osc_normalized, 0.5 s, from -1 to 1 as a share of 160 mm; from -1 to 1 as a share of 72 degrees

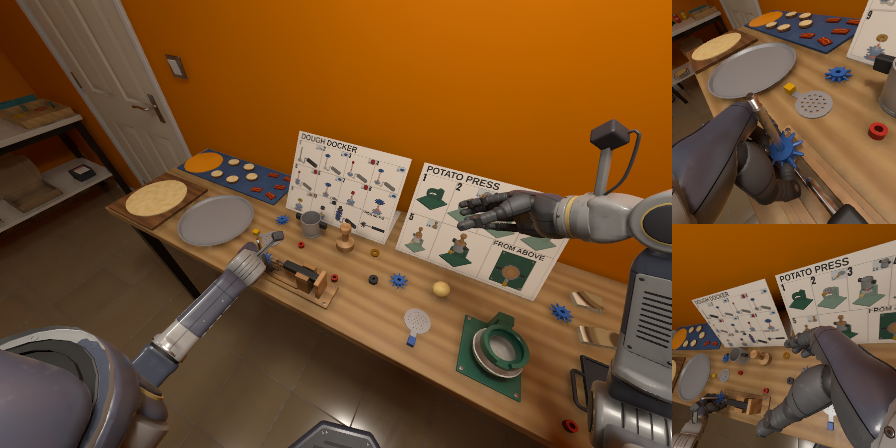R 486 -149 373, 5 86 -50, 88 -27 -38, 96, tips 15 -12 123, 21 106 124, 4 106 125, -13 107 122, -28 104 102. L 537 331 32, 33 -17 -93, -57 -82 -5, 21, tips 17 -23 106, 17 -72 107, 6 -45 63, -10 -43 56, -22 -42 51. Base. Head 11 46. Camera 112 16 694, 68 14 -72, 20 -98 0

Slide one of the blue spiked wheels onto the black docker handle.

[0.000, 0.000, 0.000, 0.000, 0.000, 0.000, -1.00, 0.000, 0.000, 0.000, 0.000, 0.000, 0.000, 0.000, 0.000, 0.000, 0.000, 0.000, 0.000, 0.000, 0.000, 0.000, 0.000, -0.001, -0.047, 0.000, 0.000, 0.000, 0.87, -0.001, 0.030, 0.008, -0.006, -0.030, 0.008, 0.000, 0.007, 0.031, 0.002, 0.009, 0.017, 0.004, 0.013, 0.013, 0.000, 0.000, 0.000, 0.000, 0.000]
